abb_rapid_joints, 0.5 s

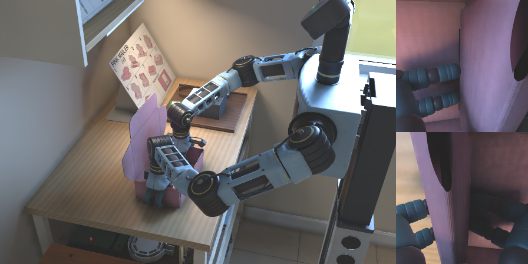R joints 67 24 -89 79 -113 83 152, 491 -114 -3, 0 -11 -99, 7 99 -11, 15, tips 19 -15 109, 19 16 109, -19 15 109, -19 -15 109. L joints 57 20 -75 73 -126 90 137, 508 119 -10, 1 15 -99, 6 99 15, 7, tips 19 14 108, 19 -9 103, -19 -9 103, -19 14 108. Torso joints 765. Base. Camera 114 1158 1062, 20 -79 -58, -97 -25 1
T_ROB_R: MoveAbsJ [66.8,23.7,-89.4,78.5,-112.7,83.1,151.6], vmax, fine, tool0;
T_ROB_R: g_MoveTo 14.6;
T_ROB_R: Set_thumb [18.6,-15.2,109.2];
T_ROB_R: Set_index [18.6,15.6,109.1];
T_ROB_R: Set_middle [-18.6,15.5,109.4];
T_ROB_R: Set_ring [-18.6,-15.4,109.0];
T_ROB_L: MoveAbsJ [56.9,19.9,-74.7,73.0,-126.4,89.9,137.2], vmax, fine, tool0;
T_ROB_L: g_MoveTo 7.3;
T_ROB_L: Set_thumb [18.6,14.5,108.1];
T_ROB_L: Set_index [18.6,-9.0,103.3];
T_ROB_L: Set_middle [-18.6,-9.2,103.4];
T_ROB_L: Set_ring [-18.6,14.1,108.3];
Set_torso [765.1];
Set_base [0.0,0.0,0.0];

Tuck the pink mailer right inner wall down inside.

T_ROB_R: MoveAbsJ [66.7,23.8,-89.1,78.5,-112.3,82.8,151.3], vmax, fine, tool0;
T_ROB_R: g_MoveTo 16.2;
T_ROB_R: Set_thumb [18.6,-15.1,109.3];
T_ROB_R: Set_index [18.6,17.1,111.4];
T_ROB_R: Set_middle [-18.6,17.1,112.0];
T_ROB_R: Set_ring [-18.6,-15.7,109.0];
T_ROB_L: MoveAbsJ [57.0,20.1,-74.6,73.1,-126.3,89.7,137.1], vmax, fine, tool0;
T_ROB_L: g_MoveTo 11.4;
T_ROB_L: Set_thumb [18.6,14.3,108.4];
T_ROB_L: Set_index [18.6,-13.5,108.6];
T_ROB_L: Set_middle [-18.6,-13.3,108.3];
T_ROB_L: Set_ring [-18.6,14.2,109.2];
Set_torso [764.1];
Set_base [-0.1,-0.2,0.0];
